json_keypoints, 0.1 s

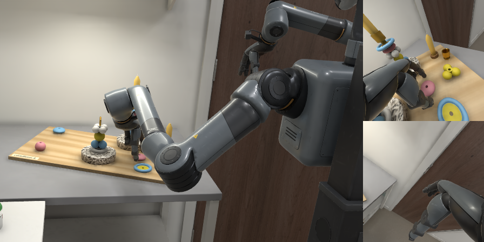R 498 86 1091, 0 0 -100, 100 0 0, 96, tips 17 -13 122, 29 106 123, 6 107 125, -18 107 121. L 401 473 837, -9 -18 -98, -95 31 3, 36, tips 17 -10 123, 27 -82 125, 6 -44 75, -13 -41 66. Base. Camera -884 686 1382, 92 -25 -31, -22 -97 11
{"right": {"points": [498.2, 86.5, 1210.9, 440.2, 86.4, 1090.9, 556.2, 86.4, 1090.9], "thumb": [16.8, -12.7, 121.9], "index": [29.1, 106.0, 123.5], "middle": [5.6, 107.0, 124.6], "ring": [-18.0, 106.8, 121.1]}, "left": {"points": [412.0, 495.3, 954.2, 374.2, 482.0, 837.7, 427.3, 464.4, 835.9], "thumb": [17.1, -10.2, 123.2], "index": [26.7, -81.6, 125.2], "middle": [5.6, -43.7, 75.0], "ring": [-13.1, -40.5, 66.2]}, "base": [0.0, 0.0, 0.000]}

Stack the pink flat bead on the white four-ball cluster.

{"right": {"points": [498.0, 86.3, 1210.9, 440.0, 86.3, 1090.9, 556.0, 86.3, 1091.0]}, "left": {"points": [412.1, 495.2, 946.7, 374.4, 482.2, 830.1, 427.6, 464.5, 828.4], "thumb": [17.2, -10.3, 123.2], "index": [26.9, -81.8, 125.2], "middle": [5.6, -43.7, 75.1], "ring": [-13.2, -40.8, 66.6]}}
